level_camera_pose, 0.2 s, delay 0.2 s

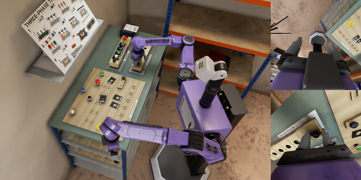R 49 1310 1204, 0 100 0, -64 0 -77, 40. L -77 1077 444, 0 100 0, -18 0 98, 94. Base. Camera 1397, 2 81 59, 100 -3 0
R512827551500600500436500423040 L481769361500600500482500598094 B500500500

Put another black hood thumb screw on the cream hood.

R512823550501600500438500422040
